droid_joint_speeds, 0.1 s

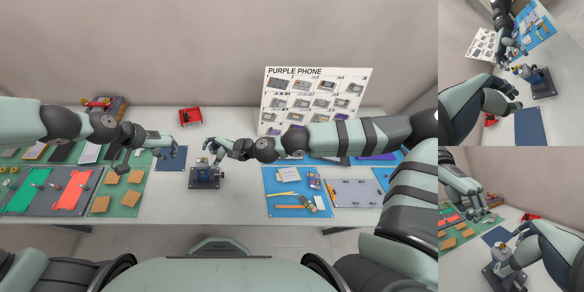R joints 110 39 57 129 9 17 -17, 403 42 159, -25 70 -67, 94 34 0, 43, tips 13 -1 103, 13 72 96, 5 36 63, -8 34 55. L joints 162 31 5 133 -3 -14 -69, 395 159 181, 1 0 -100, -49 87 -1, 12, tips 13 -27 105, 20 -52 105, 6 -52 106, -8 -34 55. Torso joints 749. Base. Head 0 55. Camera 126 0 621, 57 0 -82, 0 -100 0

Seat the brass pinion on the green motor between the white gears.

[-0.06, -0.09, 0.00, -0.01, -0.03, 0.09, 0.00, 0.64, 0.001, 0.036, -0.023, 0.002, -0.039, 0.002, 0.000, 0.000, 0.000, 0.000, 0.000, 0.000, 0.00, 0.00, 0.00, 0.00, 0.00, 0.00, 0.00, 0.85, 0.000, 0.000, 0.000, 0.000, 0.000, 0.000, 0.000, 0.000, 0.000, 0.000, 0.000, 0.000, 0.000, 0.000, 0.000, 0.00, 0.00, 0.00]
